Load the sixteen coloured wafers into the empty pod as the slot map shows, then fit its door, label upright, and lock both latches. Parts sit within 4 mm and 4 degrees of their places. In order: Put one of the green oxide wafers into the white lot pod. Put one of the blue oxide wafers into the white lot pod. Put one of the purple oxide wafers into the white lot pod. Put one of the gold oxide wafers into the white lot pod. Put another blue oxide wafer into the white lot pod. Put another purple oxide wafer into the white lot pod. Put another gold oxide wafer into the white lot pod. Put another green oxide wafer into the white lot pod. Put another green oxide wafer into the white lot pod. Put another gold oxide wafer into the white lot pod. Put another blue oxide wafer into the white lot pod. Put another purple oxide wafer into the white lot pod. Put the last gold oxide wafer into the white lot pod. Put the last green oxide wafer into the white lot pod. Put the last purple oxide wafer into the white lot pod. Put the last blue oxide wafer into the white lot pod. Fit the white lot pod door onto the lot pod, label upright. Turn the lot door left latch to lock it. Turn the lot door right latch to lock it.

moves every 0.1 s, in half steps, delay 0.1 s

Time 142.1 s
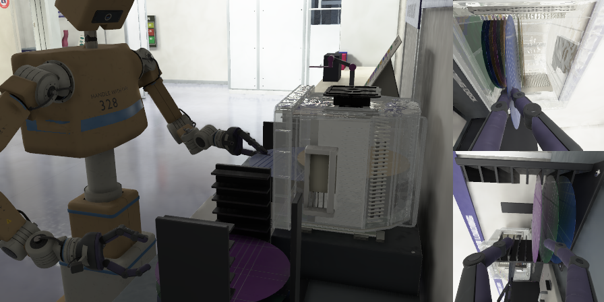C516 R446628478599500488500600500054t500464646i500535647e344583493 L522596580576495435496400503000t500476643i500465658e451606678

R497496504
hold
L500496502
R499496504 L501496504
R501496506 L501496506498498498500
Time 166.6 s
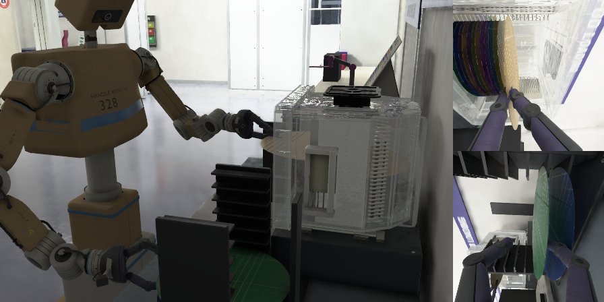C516 R459637478599500487500600500053t500464646i500534646e354593499 L534581577576493436495400505000t500474642i500463658e459599672

Ri500501500 L544500487498500498500
L533500490498500498500
Ri500502500 L517498495
hold
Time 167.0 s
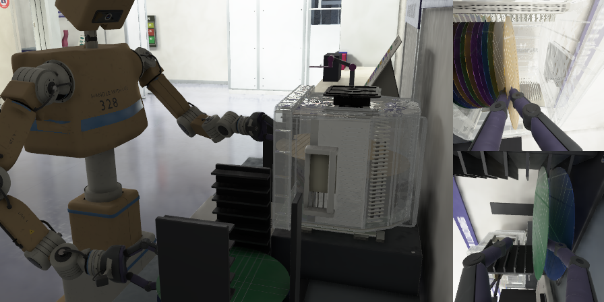C516 R459637478599500487500600500053t500464646i500534646e354593499 L543582574576492436494400506000t500474642i500463658e462596668

hold
hold
Ri500502501
hold
hold
Ri500501500
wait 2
Lt500493495i500516499
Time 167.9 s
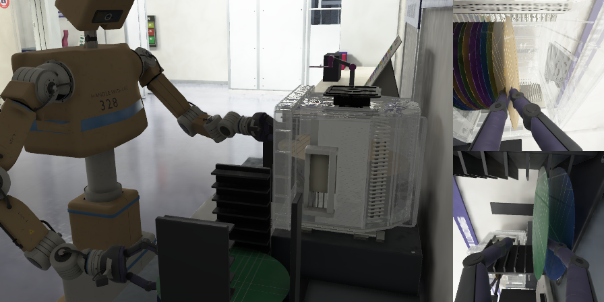C516 R459637478599500487500600500054t500464646i500535647e354593499 L543582574576492436494400506000t500474642i500463658e462596668

Lt500518509i500502500
Ri500501499 Lt500551515i500483496
Lt500581509i500468492
Lt500576497i500465489
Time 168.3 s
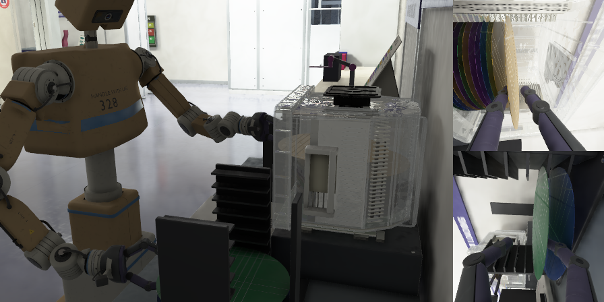C516 R459637478599500487500600500054t500464646i500534646e354593499 L543582574576492436494400506057t500523657i500450655e462596668

R497498504 Lt500546492i500477492
Li500488495
Lt500510496i500495498
Lt500507497
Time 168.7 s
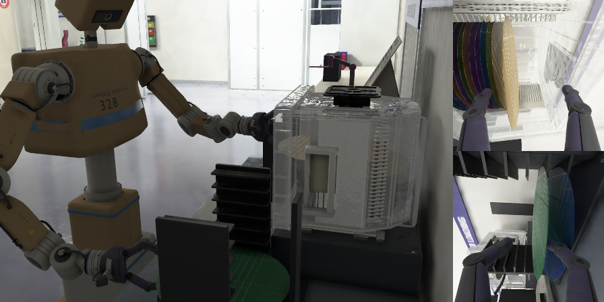C516 R459637478599500487500600500054t500464646i500535646e354593499 L543582574576492436494400506126t500571648i500427647e462596668

R500496502t500504501i500498501 L499498504
Rt500519504i500493505
Rt500541501i500488508
Rt500558491i500480507
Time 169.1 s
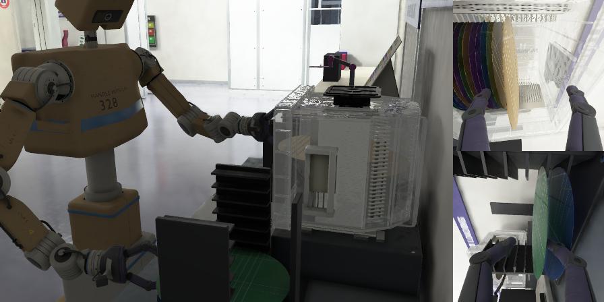C516 R459637478599500487500600500030t500484650i500531651e354593499 L543582574576492436494400506126t500575646i500426647e462596668

Rt500556481i500482504
hold
Rt500524485i500484500
Rt500521484i500478499
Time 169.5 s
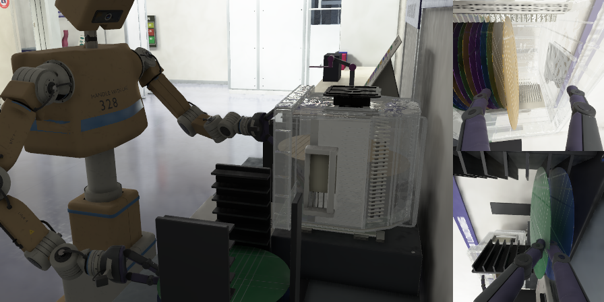C516 R459636478599500487500600500000t500522644i500534658e354593499 L543582574576492436494400506126t500575646i500426647e462596668

Rt500521484i500476498
Rt500523482i500474498
Rt500526479i500472497
Rt500529476i500469496 L484498499
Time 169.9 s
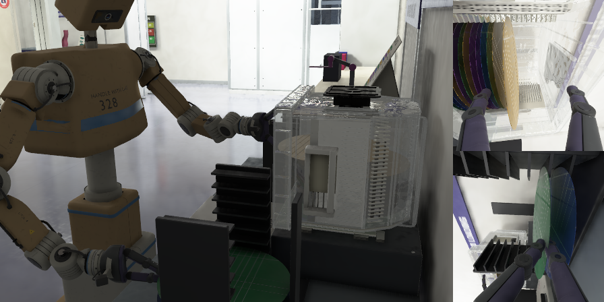C516 R459636478599499487501600500000t500522644i500534658e354594499 L543582574576492436494400506126t500575646i500426647e462596668

Rt500530475i500467496 L462498494498500498500
Rt500531473i500464495 L439500489495502495500
Rt500532472i500460494 L426500485493502493500
Rt500533469i500457493 L428496485493502493500
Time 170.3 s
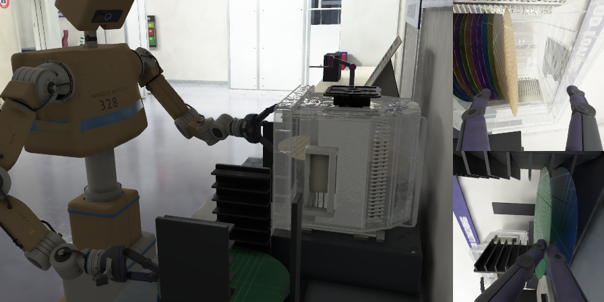C516 R459636478599499487501600500000t500523643i500535658e354594499 L532583572575488435491401508126t500575646i500426647e458600668

Rt500534468i500455491 L443488490493500493500e485512495
R493498505500498500500t500535467i500452490 L462476496492502490500e500502502
R483488505500498498500t500535465i500449488 L483462505490502488500
R472482508499498496500t500535465i500446487 L494456507490502488500
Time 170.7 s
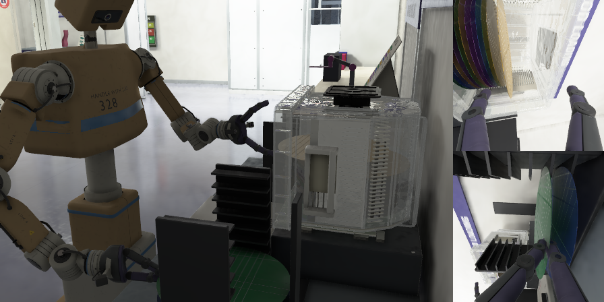C516 R458635478599497488503600500000t500524642i500535658e353594499 L524579570574480435485402513126t500575646i500426647e456601668

R461478510499496496500t500535464i500443485 L499458506492502490500
R449484512499494496500t500535463i500441484 L515470499495502493500
R441490510498490498500 L532484492
R429494510500486498500t500535462i500439483 L550494486
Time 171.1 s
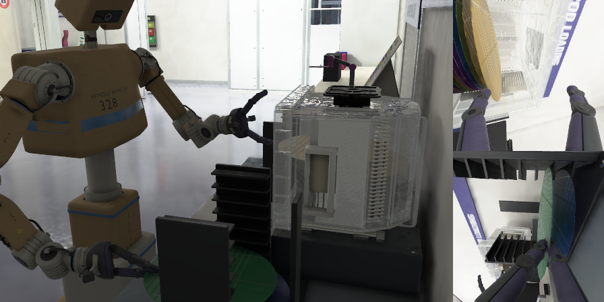C516 R446633480600496494504600499000t500525642i500537658e347590498 L528573569572474435480403517126t500575646i500426647e459599667

R419494508500480498500 L561498484
R409496506500474498500t500535461i500438482 L554498485
R407496505498466498500t500536460 L541498488
R412496512499460496500 L524498495
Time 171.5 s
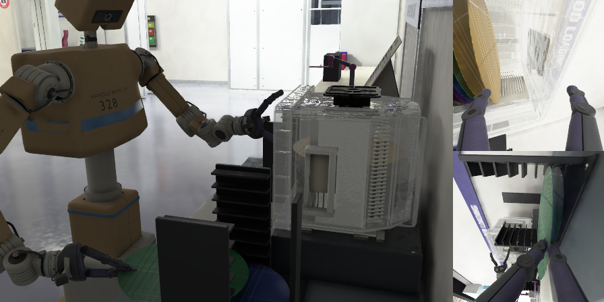C516 R430633481599496510504600501000t500525642i500537658e340586498 L538573566572474435480403517126t500575646i500426647e463594661

R424494521499460496500t500536459 Lt500499500i500501500
R437494536500460498500 L494502511502500502500t500488500i500512500
R449492549500460498500 L479508522503502505500
R468484567500460498500 L458518534506504509500t500490499i500510499
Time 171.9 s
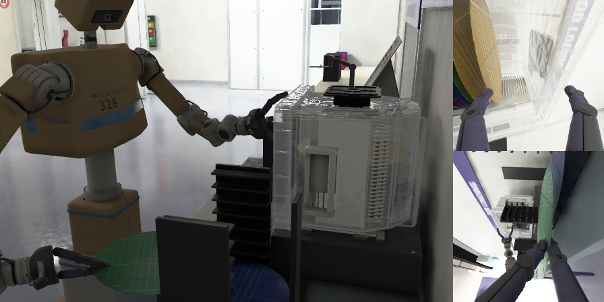C516 R417632487593495537504600502000t500525642i500537658e339587499 L537574567572476435482403516112t500565647i500436647e463594663

R485474585500460498500 L441528547512506513500t500493499i500510499
R505460595500462498500 L429536559516508513500t500494500i500511500
R520446600500468498500 L420542569516508513500t500494500i500512500
R534434595500476498500 L421544576514508513500t500494500i500512500
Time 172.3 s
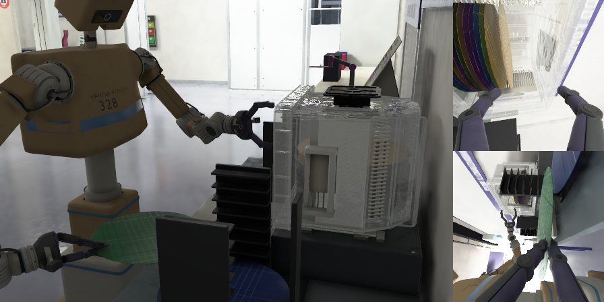C516 R417626506581495558504600503000t500526642i500537658e341577491 L524581577570489430492401507092t500557646i500448647e459600680

R541430590500482498500 L429548579512508513500t500493500i500511500
R550426584498486498500 L437550587508508510500t500492500i500512500
R554426576498490500500 L448550591505508505500t500492500i500505500
R558422573500492500500 L455552597504508503500t500492500i500505500
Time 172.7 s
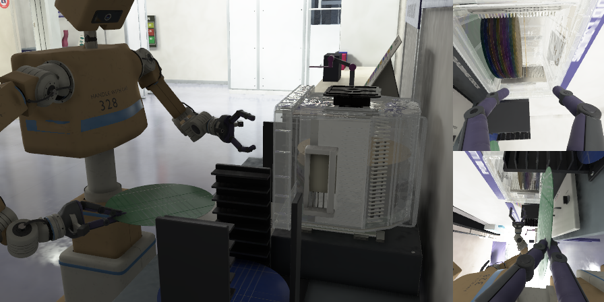C516 R426612522575495566504600503000t500526642i500537658e346561482 L511592594567499426499400501070t500547646i500461647e452602701

R563420570500494500500 L461554598502508500500t500492500i500504500
R566422565 L466554597500508500500t500492500
R569422561 L469554600498506500500t500498499i500506499
R572424558 L473554601498504500500t500490498i500518496
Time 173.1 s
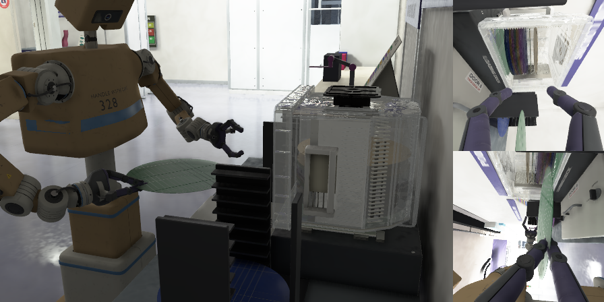C516 R439597536574495568504600504000t500526642i500537658e349556480 L504603614563500423500400500057t500538646i500465647e444596721

R578424557500504498500 L479558602t500496499i500505499
R582430556500508500500 L485558601500498498500t500498501i500495501
R587436555500514500500 L494560601500494498500t500502501
R593448556498520500500 L500562600500490500500
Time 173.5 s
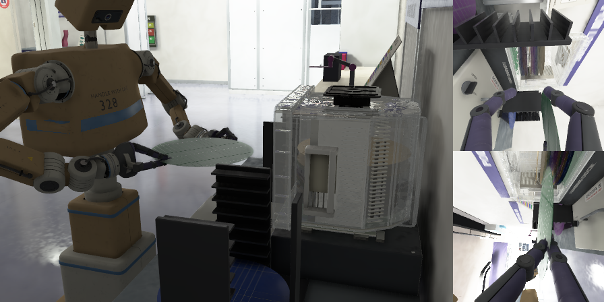C516 R456584547577495564504600504000t500526642i500537658e354564481 L501615634564500423500400500051t500535646i500468646e437589734

R597462555498528498500 L504562599500488500500
R596476550500534498500 L506562597498486500500
R588486547500540500500 L508562598498484500500
R578494539500540500500 L509560596500484500500
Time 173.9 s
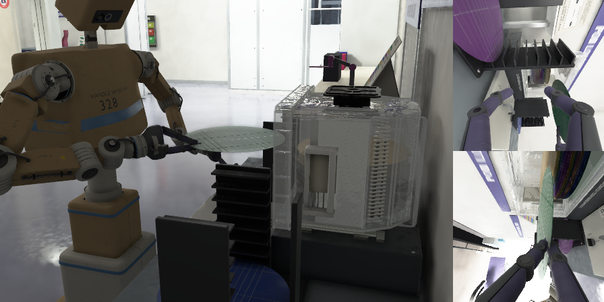C516 R478579557590494543505600502000t500526642i500537658e369584489 L503630657571500430500400500053t500535646i500465647e431588736

R572496535500542500500 L511560596500484500500
R569498531500540500500 L518554591500482498500
R570500527500540500500 L527548585500482500500
R574502519500536500500 L538538575500480500500
